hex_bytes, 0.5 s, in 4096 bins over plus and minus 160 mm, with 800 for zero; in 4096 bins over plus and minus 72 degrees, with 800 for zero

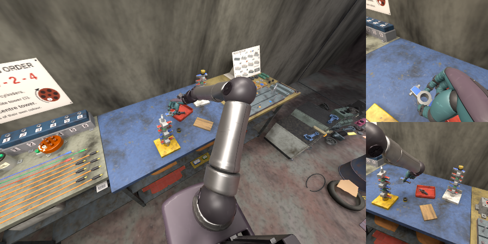R -80 619 631, -38 87 -32, -65 -1 76, 12, tips 15 28 124, 16 65 125, 7 44 64, -9 41 57, -22 41 52. Base. Head -19 48. Camera 1638, 0 75 66, 100 0 0

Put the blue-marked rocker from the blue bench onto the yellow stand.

A5E6CA34B844802797FFF80080080080080080080080D7F67F98207ED7FB8027F3800800800800800
